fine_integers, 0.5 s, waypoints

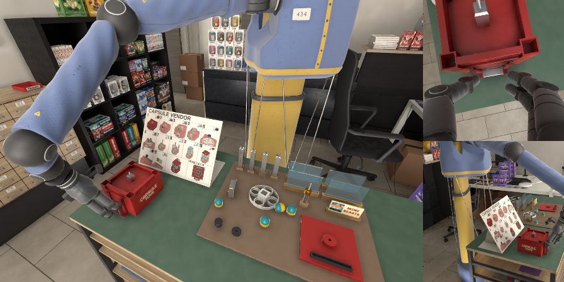R 624 -804 78, -30 18 -94, 64 77 -5, 55, tips 0 -41 177, 15 37 178, -15 37 178. Base. Camera 1083 -393 650, -84 -4 -55, -3 100 -2
62367,-80438,7797,-9596,-26186,-1016,5528,0,-4060,17662,1517,3743,17839,-1517,3693,17779,0,0,0

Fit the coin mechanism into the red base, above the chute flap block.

58780,-73574,15854,-12746,-24860,-1570,5952,0,-4183,17662,1517,4028,17839,-1517,4035,17864,3,2,5
